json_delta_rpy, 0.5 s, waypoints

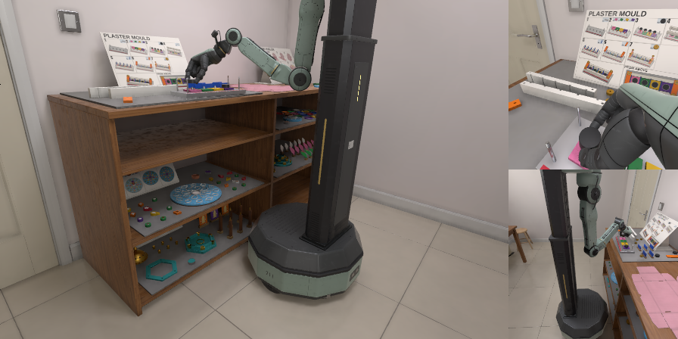R 443 343 959, -6 56 -83, 99 11 0, 19, tips 20 30 148, 20 82 150, 8 54 76, -14 51 68. Base. Camera -679 1173 1045, 62 -70 -35, -74 -67 2

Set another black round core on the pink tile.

{"arm": {"position": {"x": -0.3, "y": 0.9, "z": -11.7}, "rotation": {"roll": 0.0, "pitch": 0.0, "yaw": 0.1}, "grip": 0.04, "thumb": {"thumb_x": 1.0, "thumb_y": 11.9, "thumb_z": -2.8}, "index": {"index_x": 2.0, "index_y": -11.1, "index_z": -2.5}, "middle": {"middle_x": 0.0, "middle_y": 0.1, "middle_z": 0.2}, "ring": {"ring_x": 0.0, "ring_y": -0.8, "ring_z": 0.5}}}
